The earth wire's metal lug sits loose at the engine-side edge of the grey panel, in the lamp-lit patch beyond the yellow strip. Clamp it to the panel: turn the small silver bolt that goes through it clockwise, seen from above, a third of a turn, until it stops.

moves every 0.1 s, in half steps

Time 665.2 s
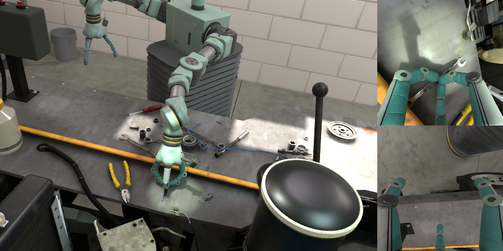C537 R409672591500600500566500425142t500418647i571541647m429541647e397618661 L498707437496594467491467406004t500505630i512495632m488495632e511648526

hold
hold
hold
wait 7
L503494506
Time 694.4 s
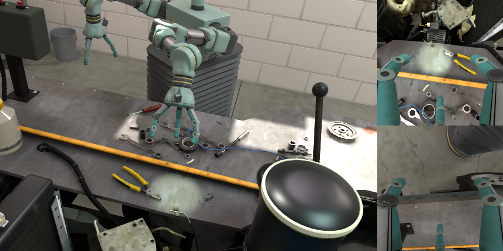C537 R409672591500600500566500425142t500418647i571541647m429541647e397618661 L502665454494584446410472467130t500573646i564464647m437464647e484624551

L535496598518494498500
L530502587516494498500
L522506572
L518506558
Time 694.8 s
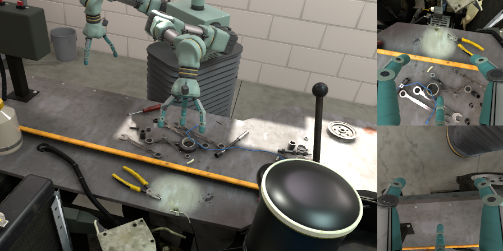C537 R409672591500600500566500425142t500418647i571541647m429541647e397618661 L507666467496588452411475462130t500573646i564464647m437464647e480619559

L511504539504498499500
hold
L503498508
hold
hold
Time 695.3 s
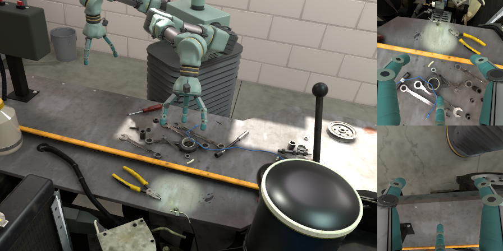C537 R409672591500600500566500425142t500418647i571541647m429541647e397618661 L508667471496588453411476461130t500573646i564464647m437464647e479618562

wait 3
L502496500
hold
L502498500
hold
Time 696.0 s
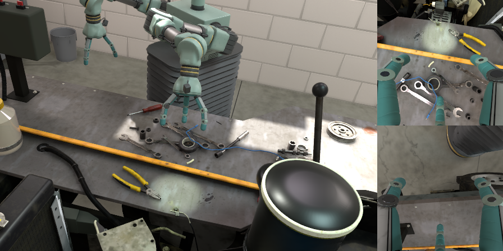C537 R409672591500600500566500425142t500418647i571541647m429541647e397618661 L508667471496588453411476461130t500573646i564464647m437464647e479618561

hold
hold
hold
hold
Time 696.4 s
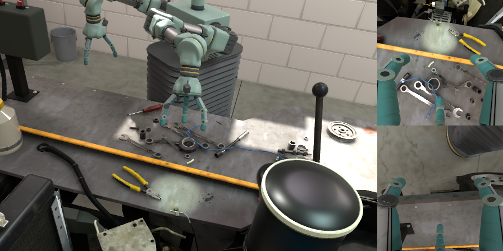C537 R409672591500600500566500425142t500418647i571541647m429541647e397618661 L508667471496588453411476461130t500573646i564464647m437464647e479618561

hold
hold
hold
hold
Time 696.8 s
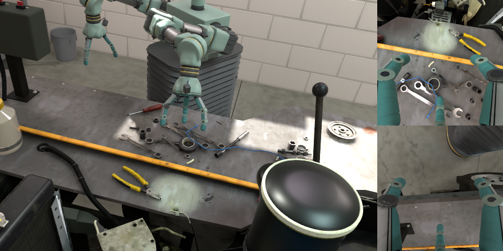C537 R409672591500600500566500425142t500418647i571541647m429541647e397618661 L508667471497588453411476461130t500573646i564464647m437464647e479618561

hold
hold
hold
hold
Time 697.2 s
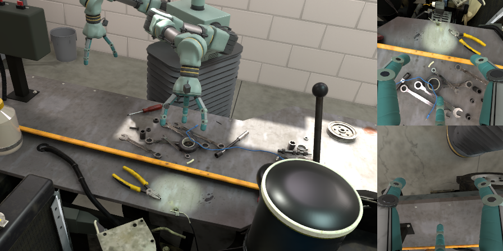C537 R409672591500600500566500425142t500418647i571541647m429541647e397618661 L508667471497588453411476461130t500573646i564464647m437464647e479618561

done
